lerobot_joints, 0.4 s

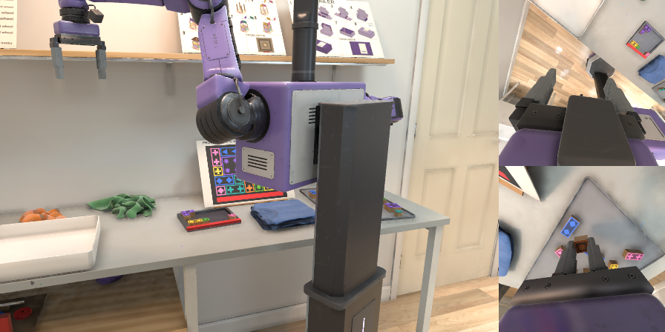R joints 120 96 43 92 61 85 -44, 387 -581 107, 1 0 -100, 28 -96 1, 24. L joints 159 -15 -48 83 63 -114 -6, 442 408 539, 0 0 -100, 0 -100 0, 94. Torso joints 829. Base. Camera -539 753 526, 70 -67 -23, -69 -72 0
{"right_j1.pos": 119.5, "right_j2.pos": 96.4, "right_j3.pos": 42.7, "right_j4.pos": 92.0, "right_j5.pos": 61.0, "right_j6.pos": 85.3, "right_j7.pos": -43.6, "right_grip.pos": 26, "left_j1.pos": 158.9, "left_j2.pos": -15.5, "left_j3.pos": -48.3, "left_j4.pos": 83.2, "left_j5.pos": 63.3, "left_j6.pos": -113.9, "left_j7.pos": -5.6, "left_grip.pos": 100, "t1.pos": 829.0, "forward.pos": 0.0, "left.pos": 0.0, "turn_left.pos": 0.0}

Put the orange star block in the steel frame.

{"right_j1.pos": 116.3, "right_j2.pos": 94.3, "right_j3.pos": 43.4, "right_j4.pos": 111.4, "right_j5.pos": 55.9, "right_j6.pos": 85.1, "right_j7.pos": -14.7, "right_grip.pos": 20, "left_j1.pos": 158.9, "left_j2.pos": -15.5, "left_j3.pos": -48.3, "left_j4.pos": 83.3, "left_j5.pos": 63.2, "left_j6.pos": -113.7, "left_j7.pos": -5.7, "left_grip.pos": 100, "t1.pos": 829.8, "forward.pos": 0.0, "left.pos": 0.0, "turn_left.pos": 0.0}
